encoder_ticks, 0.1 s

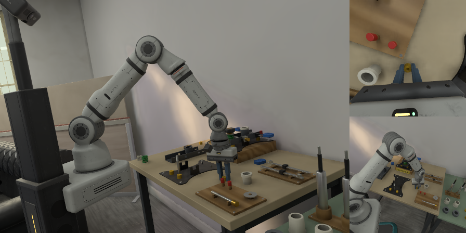R joints 57 43 107 0 30 -60, 341 -437 13, 0 0 -100, -5 100 0, 18. Torso joints 544. Base. Camera -552 -961 417, 77 63 -13, 61 -78 -14
2701,2542,3263,2050,2385,1363,18,544,0,0,2048

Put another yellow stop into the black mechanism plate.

2701,2535,3264,2050,2390,1363,0,544,0,0,2048
